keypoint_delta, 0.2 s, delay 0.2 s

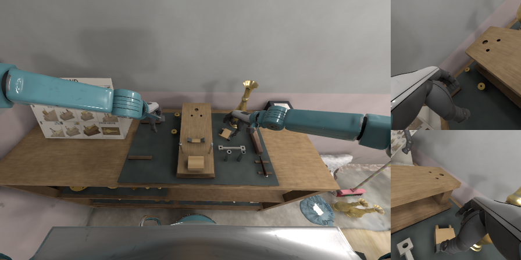R 166 500 404, -31 95 2, -38 -14 92, 47, tips 15 4 124, 15 89 126, 6 43 74. L -167 427 369, 0 100 0, -1 0 -100, 60, tips 15 -9 124, 24 -84 125, 6 -84 125. Base. Head 0 52. Camera 579, 0 79 61, 100 0 0

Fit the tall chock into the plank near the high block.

R528510483426477534491481534t500501500i500500500m500500499 L500499500500501505500501496t500500500i500500500m500500500 B500500500
